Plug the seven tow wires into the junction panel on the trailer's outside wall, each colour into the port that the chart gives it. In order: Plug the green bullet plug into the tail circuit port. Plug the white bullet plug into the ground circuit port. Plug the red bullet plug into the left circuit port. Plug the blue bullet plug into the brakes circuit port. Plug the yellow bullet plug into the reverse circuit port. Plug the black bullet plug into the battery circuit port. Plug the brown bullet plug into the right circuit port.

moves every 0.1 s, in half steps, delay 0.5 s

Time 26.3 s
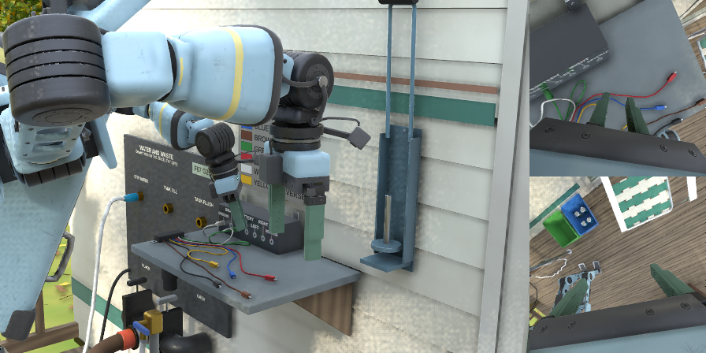C513 R506573475501600500536500407110e443513429 L486621646530595496486500401029e411545693

L521524454498510499500e533516467
L509518480
L502512495
L500506500
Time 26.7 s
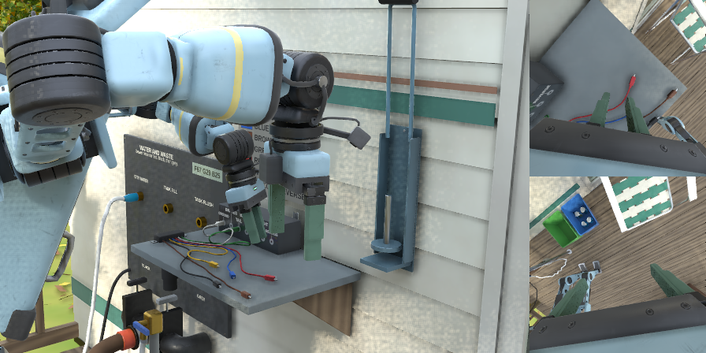C513 R506573475500600500536500407110e443513430 L495622626527595488459501409029e424546684

hold
hold
L500500500
hold
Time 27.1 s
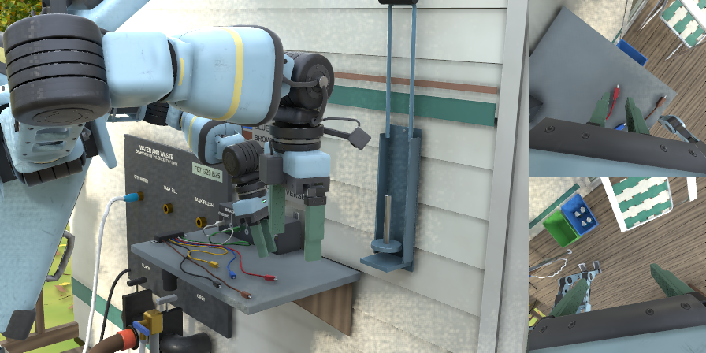C513 R506573475500600500536500407110e443513429 L499627617527595486453500412029e432550677

hold
L500510500
L502522501502502501500
L502534501
L502540501499504502500
L500542500
L501538503
